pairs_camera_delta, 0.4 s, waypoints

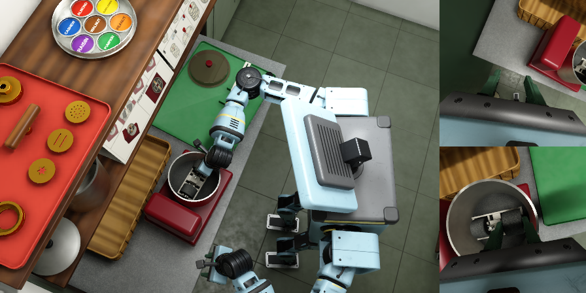R -72 72 1693, -35 17 92, 48 -81 33, 40. L -43 399 1432, -45 26 85, 20 -90 38, 50. Base. Camera 1797, 3 -38 -93

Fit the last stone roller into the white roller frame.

R: position x=+0 y=+8 z=+20 grip=-40 | L: position x=+0 y=+0 z=+0 | base forward=+0 left=+0 turn_left=+0.0
